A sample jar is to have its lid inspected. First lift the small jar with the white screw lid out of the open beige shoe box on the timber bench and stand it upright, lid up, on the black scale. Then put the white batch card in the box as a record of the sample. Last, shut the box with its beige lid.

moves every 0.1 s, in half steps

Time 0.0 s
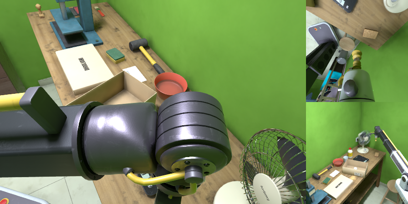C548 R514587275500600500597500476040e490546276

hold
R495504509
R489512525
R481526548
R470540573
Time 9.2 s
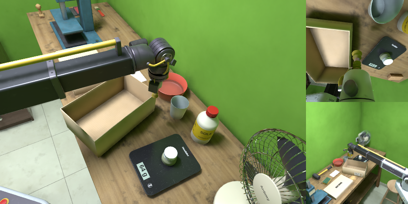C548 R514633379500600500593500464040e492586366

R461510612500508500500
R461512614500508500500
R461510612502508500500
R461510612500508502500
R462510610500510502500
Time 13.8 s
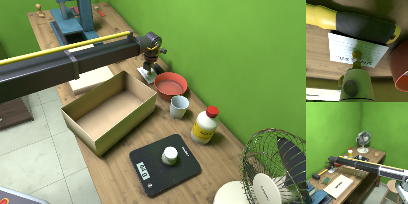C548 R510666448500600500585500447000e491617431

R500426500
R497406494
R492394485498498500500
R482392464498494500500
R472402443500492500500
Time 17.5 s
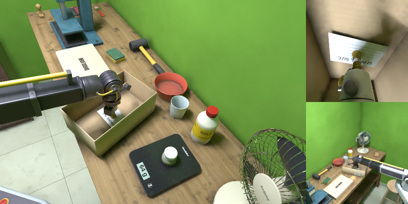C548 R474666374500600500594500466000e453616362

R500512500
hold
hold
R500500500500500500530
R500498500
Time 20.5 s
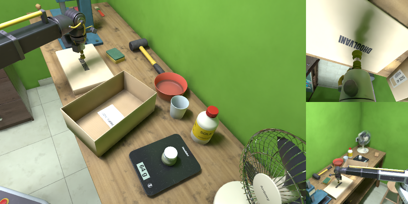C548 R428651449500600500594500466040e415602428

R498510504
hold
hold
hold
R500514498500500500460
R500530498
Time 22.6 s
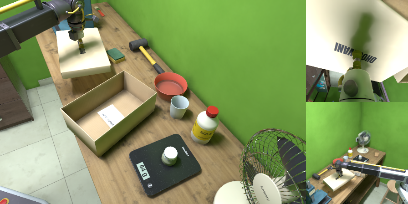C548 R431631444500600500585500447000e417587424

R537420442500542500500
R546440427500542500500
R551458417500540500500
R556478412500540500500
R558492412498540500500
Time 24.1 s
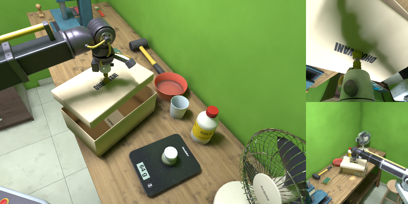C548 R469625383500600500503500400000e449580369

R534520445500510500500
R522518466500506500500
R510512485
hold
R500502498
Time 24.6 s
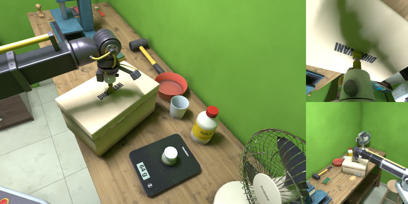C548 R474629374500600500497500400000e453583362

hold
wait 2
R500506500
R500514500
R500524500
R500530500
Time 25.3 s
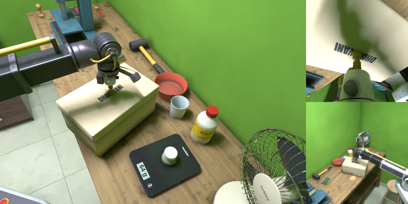C548 R474632374500600500497500400000e453585362

R500534500
R500534500
R500530500
R500526500
R500518500
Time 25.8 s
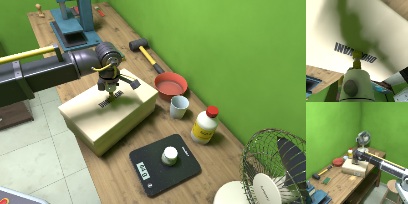C548 R474639374500600500498500400000e453592362

R500510500
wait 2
R500510500
R500516500
R500522500
R500524500
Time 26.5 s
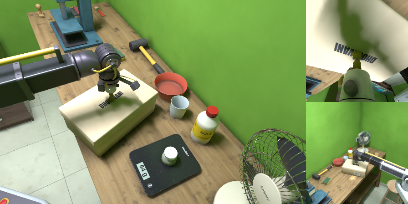C548 R474640374500600500498500400000e453593362

R500524500
hold
R500510500
R500502500
R500496500
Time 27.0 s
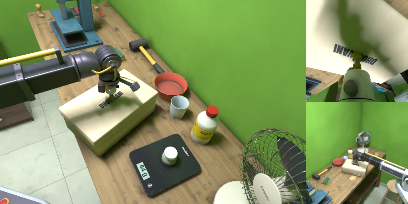C548 R474641374500600500498500400000e453594362

R500490500
hold
R500492500
hold
hold
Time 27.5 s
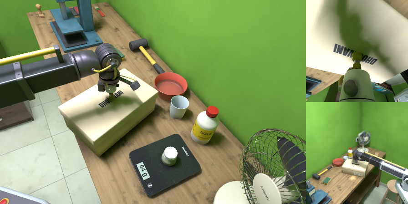C548 R474640374500600500498500400000e453593362

hold
R500510500
R500520500
R500524500
R500524500
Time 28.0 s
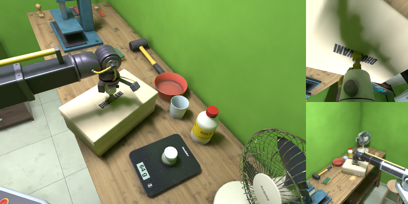C548 R474641374500600500498500400000e453594362

R500528500
R500530500
R500528500
R500526500
R500518500
R500508500
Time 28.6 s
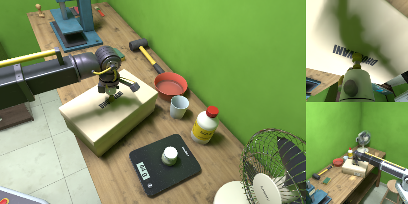C548 R474642374500600500498500400000e453595362

R500498500
R500492500
R500488500
R500490500
hold
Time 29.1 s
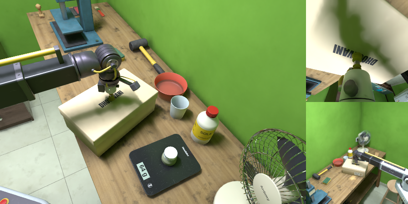C548 R474641374500600500498500400000e453593362

R500498500
hold
R500498500
hold
R500500500
R500504500
R500508500
R500508500
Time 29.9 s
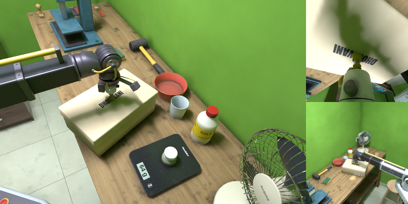C548 R474641374500600500498500400000e453594362

hold
hold
R500500500500500500530
R500498500
R500490500
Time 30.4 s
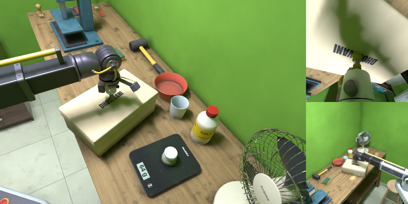C548 R474642374500600500498500400000e453594362

R500476500
R500460500
R500440500
R500416500
R500402500
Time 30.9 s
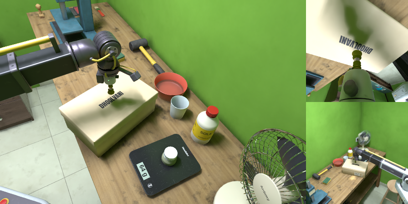C548 R474628374500600500498500400040e453584362

R500400500
R500412500
R500440500
R500468500
hold
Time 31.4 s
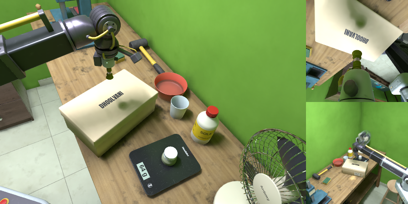C548 R474612374500600500498500400040e453569362

R500498500
hold
hold
hold
hold
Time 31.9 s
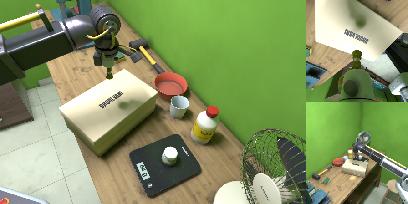C548 R474612374500600500497500400040e453569362

hold
hold
hold
hold
hold
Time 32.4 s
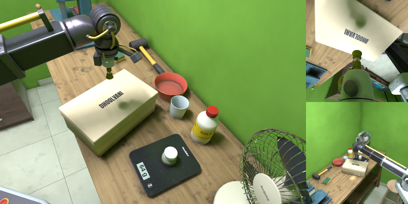C548 R474612374500600500497500400040e453569362

done
